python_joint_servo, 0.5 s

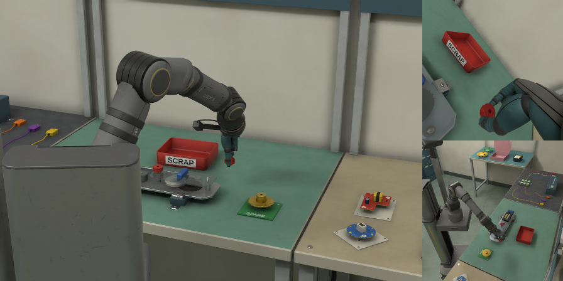R joints 52 24 10 98 29 29 -52, 468 -299 938, 0 0 -100, 97 -24 0, 10, tips 13 24 104, 13 56 105, 5 38 53. Torso joints 514. Base. Camera -1179 -163 1664, 92 -5 -38, -5 -100 0
arm.servo_j([0.901, 0.417, 0.173, 1.714, 0.503, 0.502, -0.900])
arm.gripper.move(0.010)
arm.move_thumb(0.013, 0.024, 0.104)
arm.move_index(0.013, 0.056, 0.105)
arm.move_middle(0.005, 0.038, 0.053)
torso.move(0.514)
base.move(0.000, 0.000, 0.000)

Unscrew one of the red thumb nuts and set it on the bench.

arm.servo_j([0.596, 0.575, -0.111, 1.704, 0.403, 0.228, -0.410])
arm.gripper.move(0.000)
arm.move_thumb(0.014, 0.033, 0.102)
arm.move_index(0.014, 0.047, 0.102)
arm.move_middle(0.005, 0.037, 0.053)
